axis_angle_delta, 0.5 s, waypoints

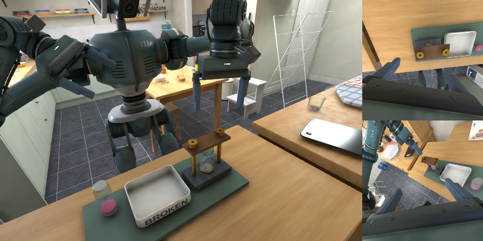R 375 -129 324, 32 76 -57, 72 -59 -37, 110. L 524 135 240, -1 -5 -100, -23 -97 5, 110. Base. Camera 875 -125 437, -80 34 -49, 42 90 -7

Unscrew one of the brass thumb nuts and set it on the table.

right position: 0.0 0.0 0.0
left position: 0.4 0.5 -0.2; rotation: 0.90 -0.16 -0.41 3.2
base: 0.0 0.0 0.0
